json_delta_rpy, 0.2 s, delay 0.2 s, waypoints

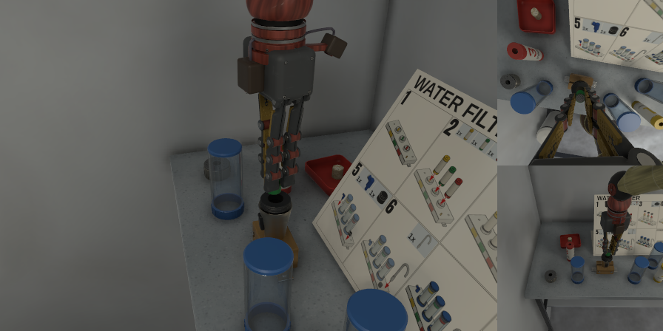R 705 142 159, -1 1 -100, -13 -99 -1, 20. Camera 397 -246 474, 48 70 -53, 82 -57 -1

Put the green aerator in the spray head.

{"arm": {"position": {"x": 2.3, "y": -0.9, "z": -5.0}, "rotation": {"roll": -0.1, "pitch": -0.7, "yaw": -0.1}, "grip": 0.00}}
